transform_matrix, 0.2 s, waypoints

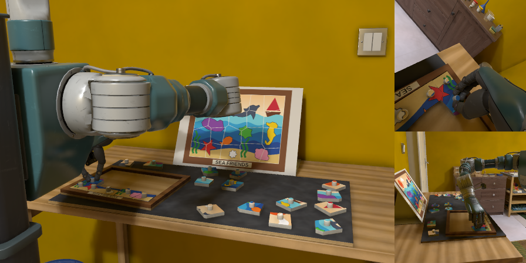R 421 146 40, 0 -1 -100, -28 96 -1, 6, tips 15 34 124, 24 57 126, 6 55 125, -10 43 56, -22 42 51. Base. Camera -539 -505 432, 92 31 -23, 31 -95 -2
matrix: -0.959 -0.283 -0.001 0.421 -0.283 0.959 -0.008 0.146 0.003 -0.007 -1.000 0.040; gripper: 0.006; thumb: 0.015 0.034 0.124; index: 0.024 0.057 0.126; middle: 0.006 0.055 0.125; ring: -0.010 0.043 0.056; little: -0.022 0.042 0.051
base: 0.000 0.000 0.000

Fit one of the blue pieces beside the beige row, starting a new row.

gripper: 0.010; thumb: 0.015 0.032 0.124; index: 0.024 0.058 0.126; middle: 0.006 0.056 0.125; little: -0.021 0.041 0.051
